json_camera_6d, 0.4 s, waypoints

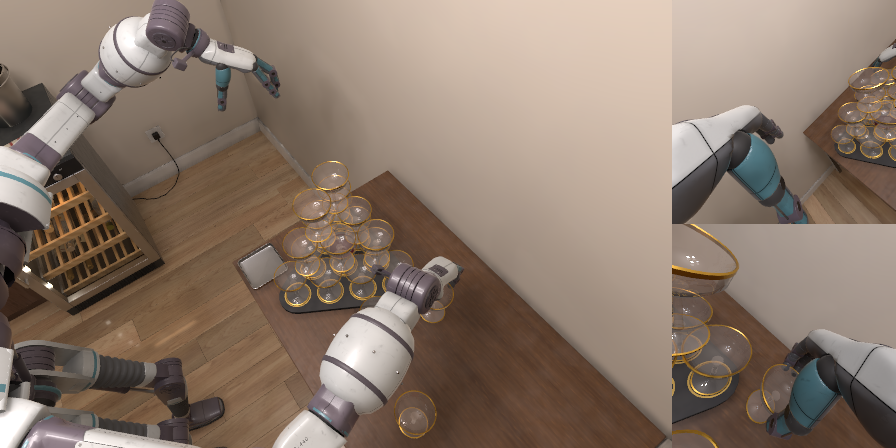R 247 173 1105, 13 58 80, 69 -63 35, 78, tips 21 8 153, 30 107 155, 6 107 155. L -227 -327 1143, 11 57 81, -95 30 -8, 119, tips 21 13 152, 30 -130 154, 6 -130 154. Camera 1123, -11 -57 -81
{"right": {"position": [0.247, 0.173, 1.105], "rotation": [-0.709, -0.511, 0.486, 0.693, -0.632, 0.347], "gripper": 0.078, "thumb": [0.021, 0.008, 0.153], "index": [0.030, 0.107, 0.155], "middle": [0.006, 0.107, 0.155]}, "left": {"position": [-0.227, -0.327, 1.143], "rotation": [0.288, 0.765, -0.576, -0.952, 0.295, -0.084], "gripper": 0.119, "thumb": [0.021, 0.013, 0.152], "index": [0.030, -0.130, 0.154], "middle": [0.006, -0.130, 0.154]}}

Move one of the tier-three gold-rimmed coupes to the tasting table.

{"right": {"position": [0.247, 0.173, 1.104], "rotation": [-0.711, -0.518, 0.476, 0.693, -0.633, 0.346], "gripper": 0.080, "thumb": [0.021, 0.007, 0.153], "index": [0.030, 0.108, 0.155], "middle": [0.006, 0.108, 0.155]}, "left": {"position": [-0.228, -0.327, 1.143], "rotation": [0.288, 0.765, -0.576, -0.952, 0.296, -0.083], "gripper": 0.119, "thumb": [0.021, 0.013, 0.152], "index": [0.030, -0.130, 0.154], "middle": [0.006, -0.130, 0.154]}}
